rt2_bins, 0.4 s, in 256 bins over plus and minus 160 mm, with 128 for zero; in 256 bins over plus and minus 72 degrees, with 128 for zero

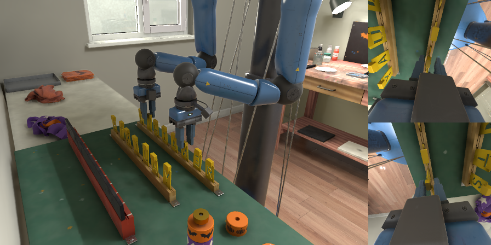R 342 -187 90, 0 0 -100, 100 0 0, 24. L 343 79 91, 0 0 -100, -100 0 0, 28. Base. Camera 773 703 515, -51 -75 -42, -83 56 1

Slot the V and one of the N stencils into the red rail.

0 128 128 129 128 128 128 255 128 128 128 128 128 128 254 128 128 128
